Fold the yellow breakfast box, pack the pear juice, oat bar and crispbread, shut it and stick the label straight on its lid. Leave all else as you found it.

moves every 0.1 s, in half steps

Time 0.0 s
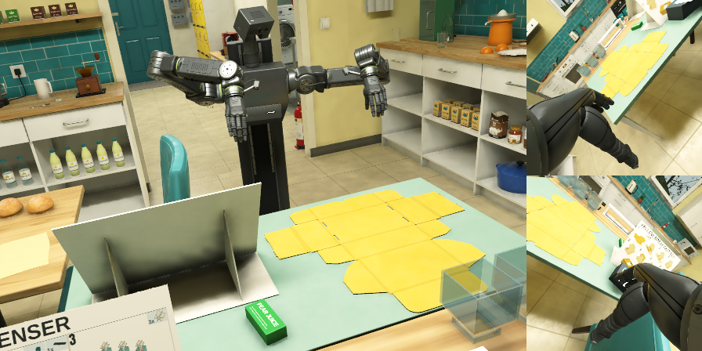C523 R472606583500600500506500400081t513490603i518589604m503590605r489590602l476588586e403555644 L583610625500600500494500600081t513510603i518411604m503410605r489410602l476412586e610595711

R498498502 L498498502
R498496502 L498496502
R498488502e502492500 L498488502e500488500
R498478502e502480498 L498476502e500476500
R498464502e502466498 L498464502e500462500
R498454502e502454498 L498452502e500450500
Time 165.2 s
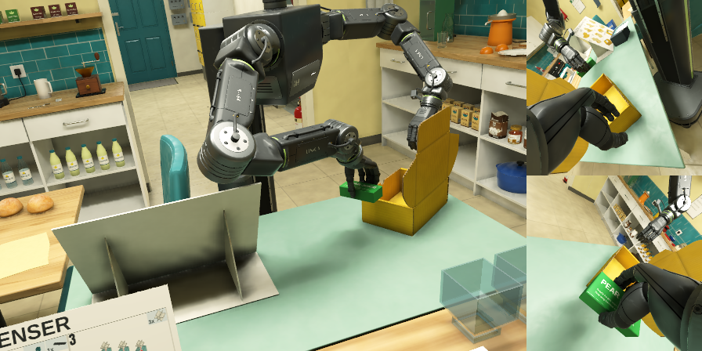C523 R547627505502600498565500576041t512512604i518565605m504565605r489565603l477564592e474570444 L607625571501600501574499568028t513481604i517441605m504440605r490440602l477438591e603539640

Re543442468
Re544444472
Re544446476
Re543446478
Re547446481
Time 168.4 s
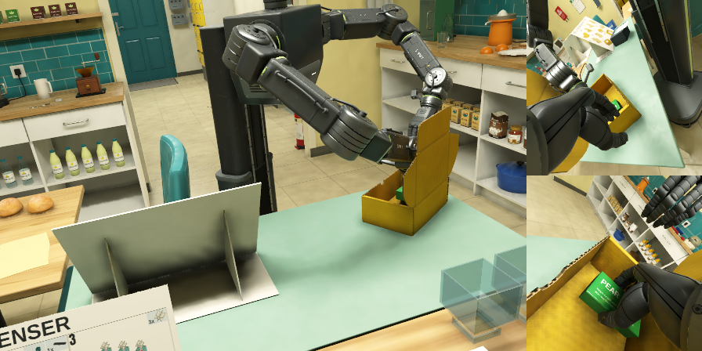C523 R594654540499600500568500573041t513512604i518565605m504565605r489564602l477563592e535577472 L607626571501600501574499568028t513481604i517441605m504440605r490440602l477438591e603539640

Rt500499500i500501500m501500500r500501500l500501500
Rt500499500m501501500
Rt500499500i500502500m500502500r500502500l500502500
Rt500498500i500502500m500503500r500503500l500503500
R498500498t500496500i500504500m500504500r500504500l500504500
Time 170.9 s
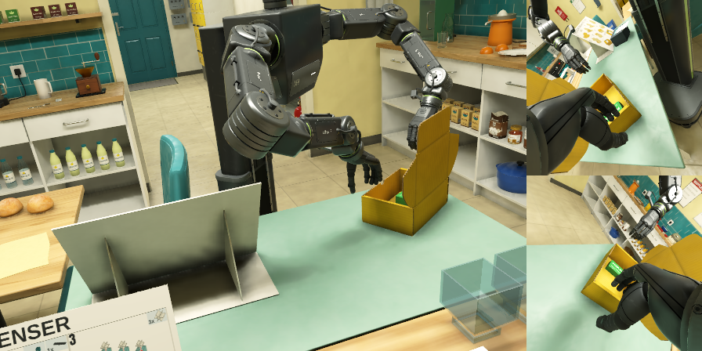C523 R548626507501600500574499567055t513506605i518573606m503573605r489573602l477575592e489558438 L607625571501600501574499568028t513481604i517441605m504440605r490440602l477438591e603539640

R426490349500512502500
R441488340500512502500
R460490369500512500500
R479492416
hold
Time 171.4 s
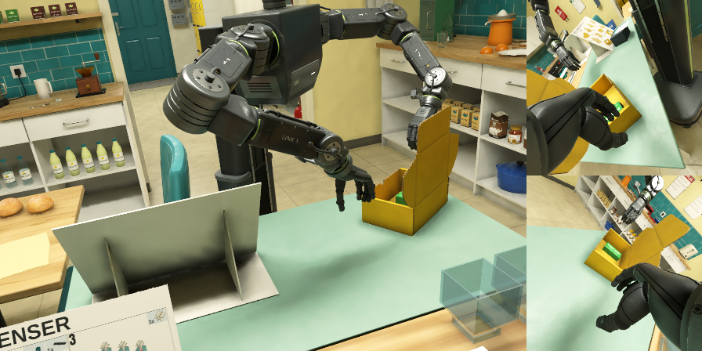C523 R539624482501600500578499562055t513506605i518573606m503573605r489573602l477575592e465543437 L606625571501600501574499568028t513481604i517441605m504441605r490440602l477438591e603539640

hold
hold
hold
hold
R500500498498500498500
R505504485495500493500
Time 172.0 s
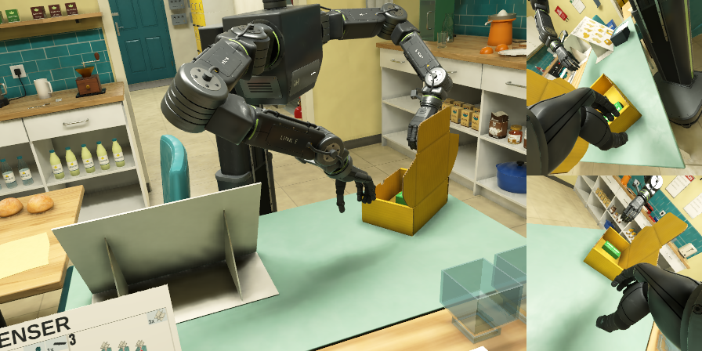C523 R539624481501600500579500562055t513506605i518573606m503573605r489573602l477575592e464542438 L606625571501600501574499568028t513481604i517441605m504440605r490440602l477438591e603539640

R514508465487500484500
R523512437477498474500
R531514411467494463500
R532512386455488453500
R527510371446480447500
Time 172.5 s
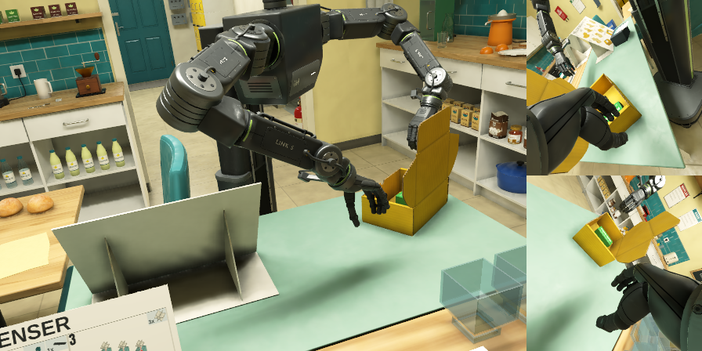C523 R544626468518597485577495564055t513506605i518573606m503573605r489573602l477575592e462542438 L606625571501600501574499568028t513481604i517441605m504440605r490440602l477438591e603539640

R515506361437468444500
R495504363431454445500
R466504370428438452500
R433510386427422465500
R393524405429408480500
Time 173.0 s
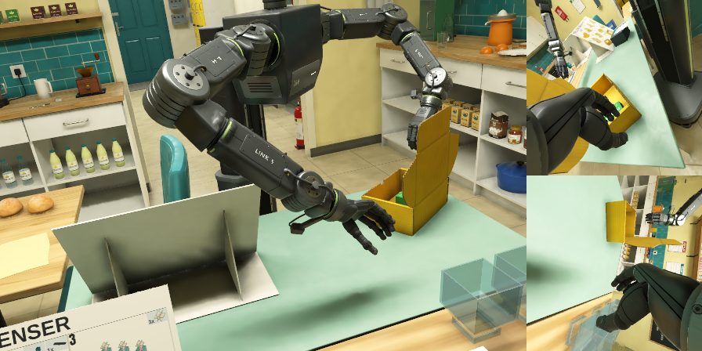C523 R543627439563567460547509588055t513506605i518573606m503573605r489573602l477575592e456540440 L606625571501600501574499568028t513481604i517441605m504440605r490440602l477438591e603539640

R350542425437398501500
R306556438447392522500
R264562443457392542500
R228556444468396561500
R198540439479404577500
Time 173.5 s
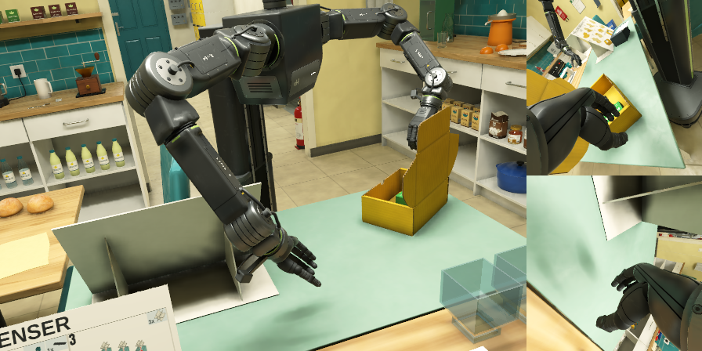C523 R502637428570570489475539588055t513506605i518573606m503573605r489573602l477575592e448537444 L606625571501600501574499568028t513481604i517441605m504440605r490440602l477438591e603539640

R178518430486420590500
R169494424485436598500
R179468422485452596500
R209446429486462590500e478480514
R254432443488472577500
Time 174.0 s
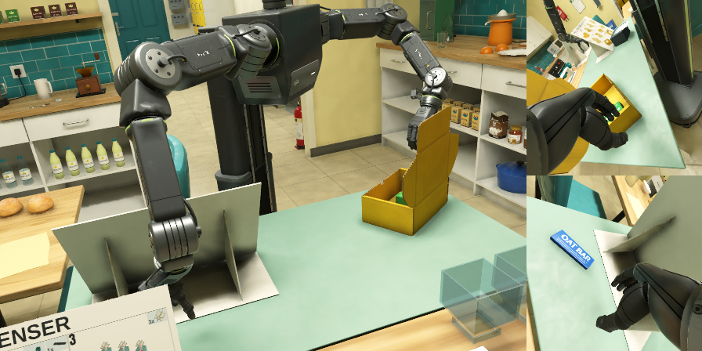C523 R439635414519598501426514565055t513506605i518573606m503573605r489573602l477575592e444532446 L606625571501600501574498568028t513481604i517441605m504440605r490440602l477438591e603539640

R309434457491480563500
R371446473494486546500
R428466485
R468484494
hold
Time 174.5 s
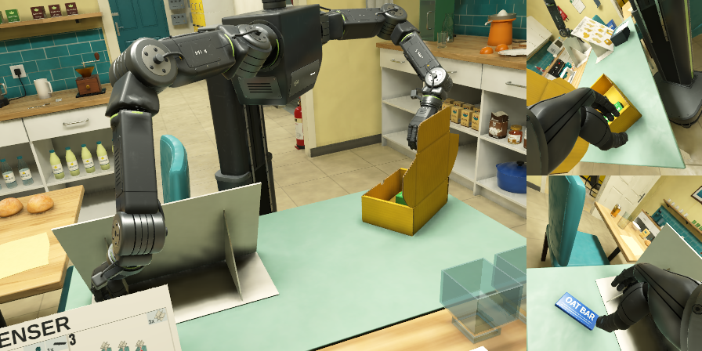C523 R417627409495600499419497559055t513506605i518573606m503573605r489573602l477575592e442530448 L606625571501600501574498568028t513481604i517441605m504440605r490440602l477438591e603539640

R496498503498500502500
R500500502
hold
R500500502
R494530503498500498500
R489570504497500496500
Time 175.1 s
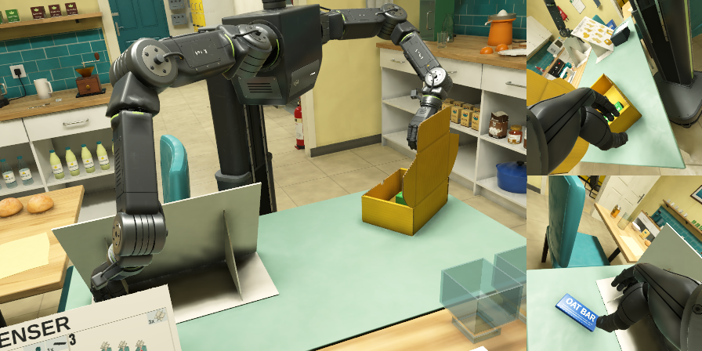C523 R417628409494600498420496559055t513506605i518573606m503573605r489573602l477575592e442531447 L606625571501600501574498568028t513481604i517441605m504440605r490440602l477438591e603539640

R486602502
R488616502498498498500
R494612499
R496604501t500501500m500499500r500499500l500499500
R496588503t500505500i500496500m500495500r500495500l500495500
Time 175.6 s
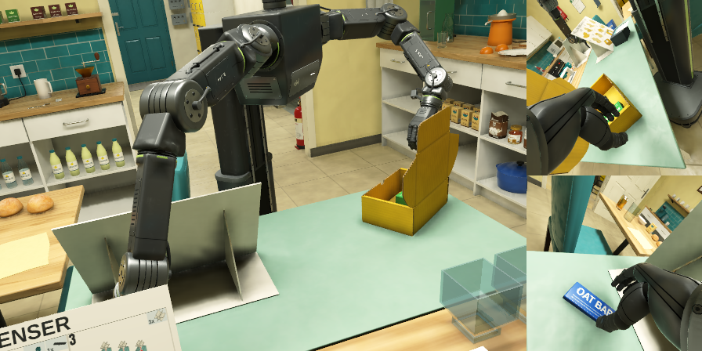C523 R415649409496600497419498559055t513506605i518573606m503573605r489573602l477575592e455549442 L606625570501600501574498568028t513481604i517441605m504440605r490440602l477438591e603539640

R499572504
R499550504498500500500t500505500i500496500m500495500r500495500l500496500
Rt500504500i500495500m500495500r500495500l500495500
Rt500504500i500495500m500495500r500495500l500495500
Rt500504500i500495500m500495500r500495500l500496500
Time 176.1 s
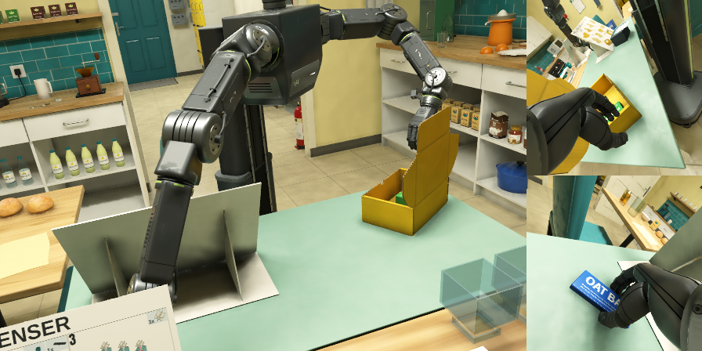C523 R415659409496600497419498559041t513513605i518566606m503566606r489565602l477566592e460561444 L606625571501600501574498568028t513481604i517441605m504440605r490440602l477438591e603539640

Rt500504500i500494500m500494500r500495500l500495500
Rt500504500i500494500m500494500r500494500l500495500
Rt500504500i500494500m500494500r500494500
Rt500502500i500498500m500499500r500494500l500494500
Rt500512498i500495499m500498499r501498499
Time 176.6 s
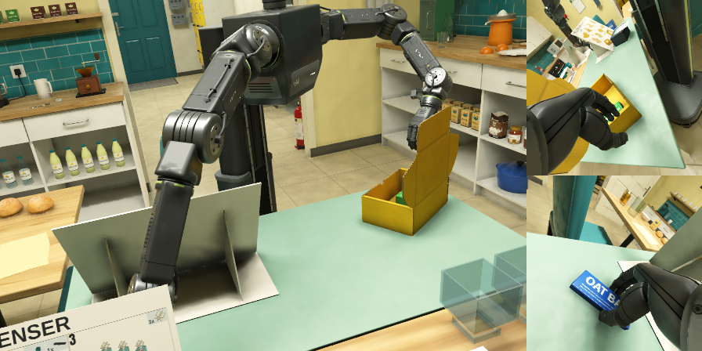C523 R415659409495600497419498559033t513514605i518560606m503559606r489559603l477560592e460561444 L606625571501600501574498568028t513481604i517441605m504440605r490440602l477438591e603539640

Rt501521495i500492497m500497498r501497499
Rt501525493i500489497m500495498
Rr500497499
Rt501524494i499487497m500492498l500498500
Rt500523494i499486497
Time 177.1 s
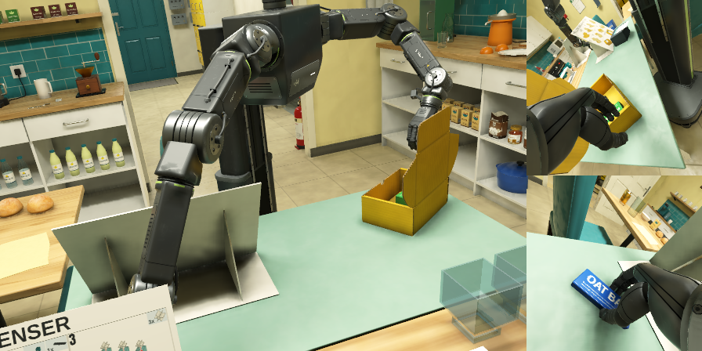C523 R415659409495600497419498559031t514517604i518560605m503560605r489559602l477556592e460561444 L606625571501600501574498568028t513481604i517441605m504440605r490440602l477438591e603539640

hold
R499496504
hold
hold
hold
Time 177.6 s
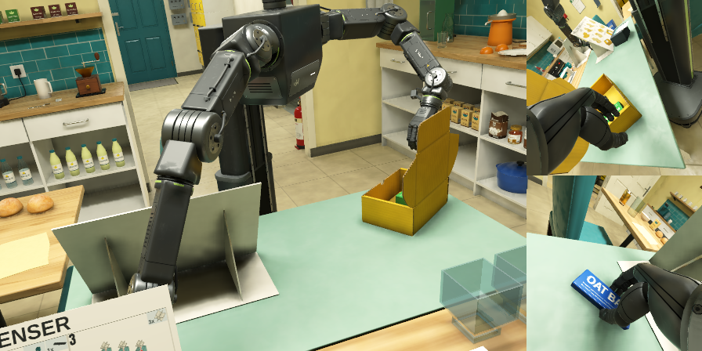C523 R415658409495600496419498559031t514517605i517560606m503559605r489559602l477555592e460561444 L606625571501600501574498568028t513481604i517441605m504440605r490440602l477438591e603539640

hold
R500464500
R502430502
R515400503500506500500
R534390510500512498500
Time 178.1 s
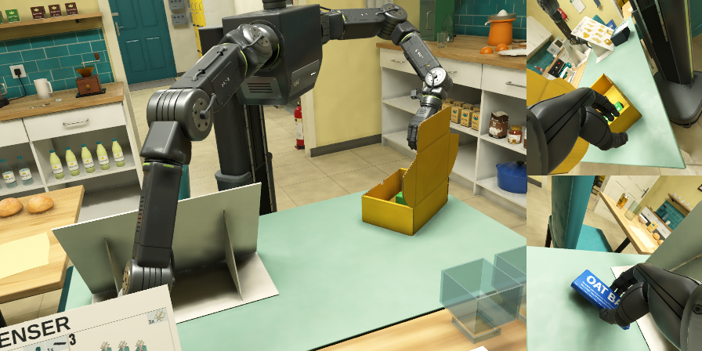C523 R416648409495600496420498560031t514517605i517560606m503559605r489559602l477555592e456550442 L606625570501600501574498568028t513481604i517441605m504440605r490440602l477438591e603539640

R568394516500524498500
R599402521500534498500
R622422523500542500500
R632440523500550500500
R639458528502556500500t499523493m501493498
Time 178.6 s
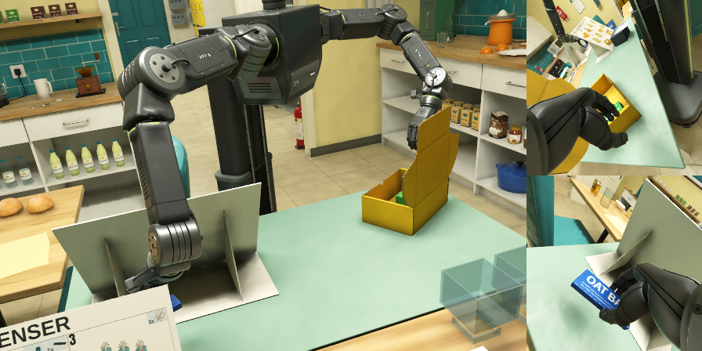C523 R436632413495600497437499578031t514517605i517560606m503559605r489559602l477555592e445534445 L606625571501600501574498568028t513481604i517441605m504440605r490440602l477438591e603539640

R646468532502562500500
R649478538502568500500e526500485 Le502500500
R645484539502566500500e530500484 Le502500500
R607490531502550500500
hold
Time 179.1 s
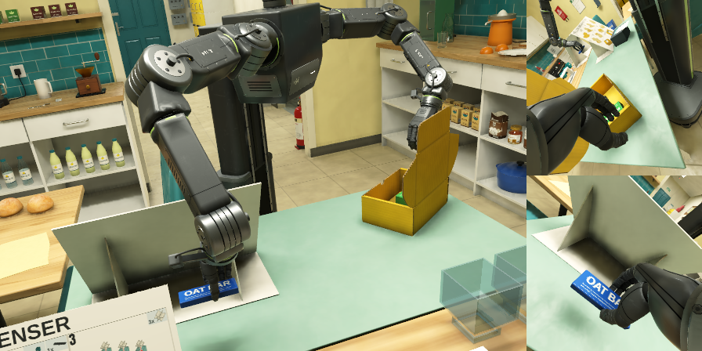C523 R462628419493600499472499596031t513516604i517560606m503560605r489559602l477555592e449534443 L606625571501600501574498568028t513481604i517441605m504440605r490440602l477438591e603539640

R526498510502514498500
hold
hold
hold
R548506510499524496500
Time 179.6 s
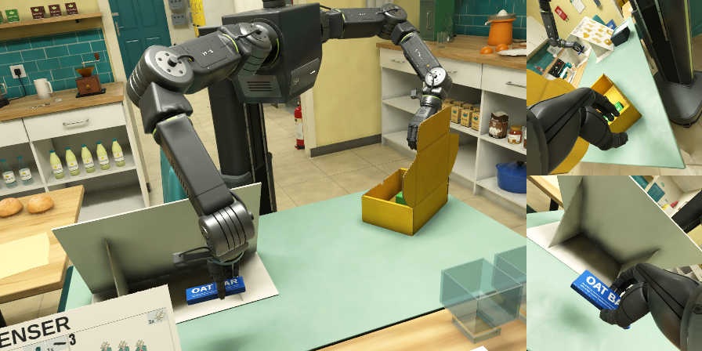C523 R464629419494600500476499597031t513516604i517560606m503560605r489559602l477555592e449534443 L606625571501600501574498568028t513481604i517441605m504440605r490440602l477438591e603539640

R596512515499546494500
R638516524499564492500
R652514529499568492500
R655508535499566492500
R654502543499564494500
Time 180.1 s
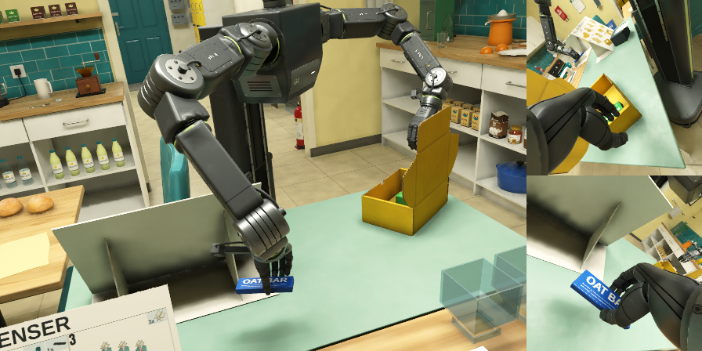C523 R490631424498600500516500599031t513516604i517560606m503560605r489559602l477555592e454538441 L606625571501600501574498568028t513481604i517441605m504440605r490440602l477438591e603539640

R656496553499560496500
R658492565500556498500
R655488580500552498500
R645484592500548498500
R624482603499542496500
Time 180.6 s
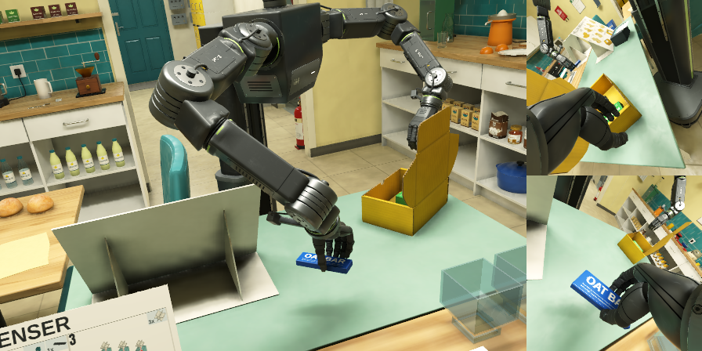C523 R520630437498600499550501587031t513516604i517560606m503560605r489559602l477555592e458541439 L606625571501600501574498568028t513481604i517441605m504440605r490440602l477438591e603539640

R603482611501536496500
R584484625501528496500
R566484639502524498500
R551484657502518498500
R535482662502514498500
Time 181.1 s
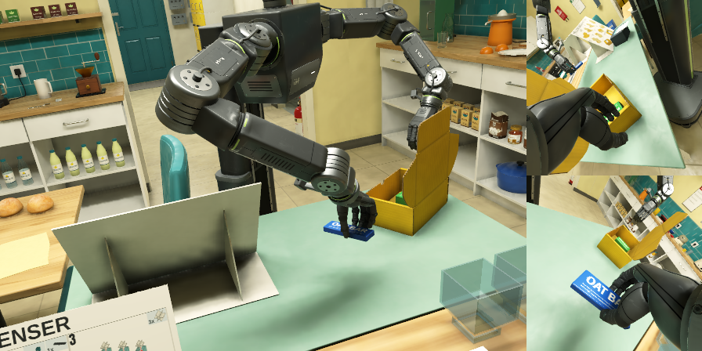C523 R535628462498600499565502576031t513516604i517560606m503560605r489559602l477555592e461543439 L606625571501600501574498568028t513481604i517441605m504440605r490440602l477438591e603539640

R521484626
R510488575
hold
hold
hold
